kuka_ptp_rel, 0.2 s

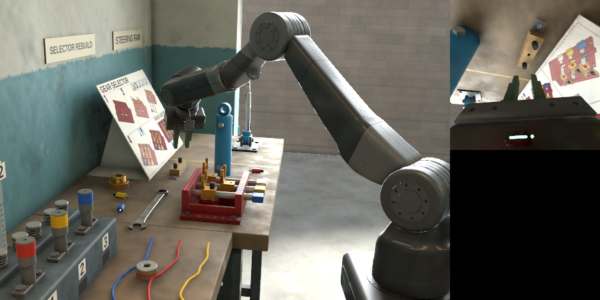R joints 38 58 50 -19 49 42, 588 -562 87, 15 -44 -89, 94 33 0, 24. Torso joints 398. Base. Camera 389 910 477, 4 -96 -27, -100 -5 3

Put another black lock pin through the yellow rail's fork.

PTP_REL {A1 0.20, A2 1.13, A3 -0.37, A4 -0.14, A5 -0.78, A6 0.11}
